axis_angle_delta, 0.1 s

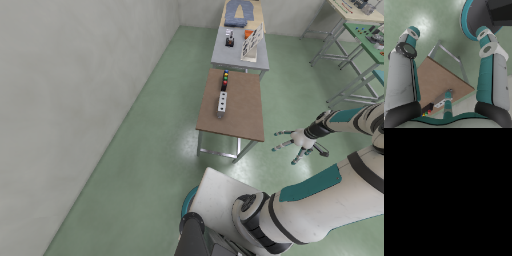R 481 -156 1127, 0 0 -100, 0 100 0, 158, tips 0 -90 147, 85 -28 147, 53 73 147, -53 73 147, -85 -28 147. Base. Camera 3 216 1790, 46 22 -86, 42 -91 0

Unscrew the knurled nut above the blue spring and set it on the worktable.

position: 0.0 0.0 0.0
base: -0.4 3.0 -2.0
